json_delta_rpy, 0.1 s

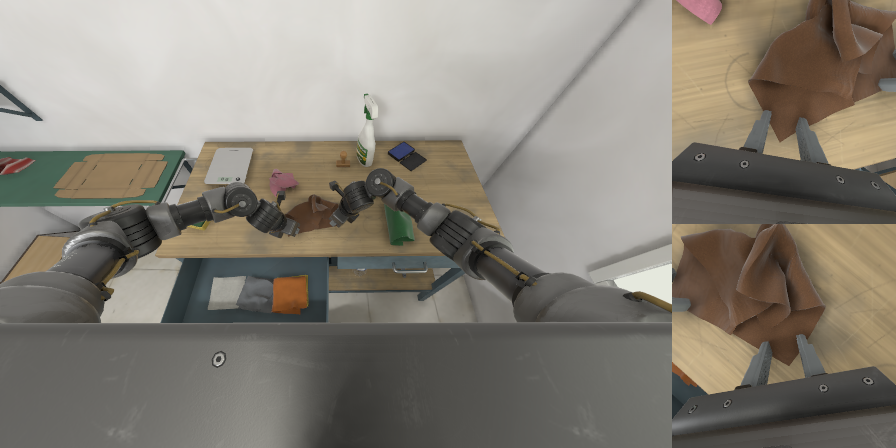R 565 -4 866, 23 30 -93, 80 -60 0, 36. L 525 164 866, 34 -15 -93, -40 -91 0, 36. Base. Head 0 59. Camera 116 0 1573, 52 0 -86, 0 -100 0

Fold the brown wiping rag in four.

{"left": {"position": {"x": -0.4, "y": 0.0, "z": 1.1}}}
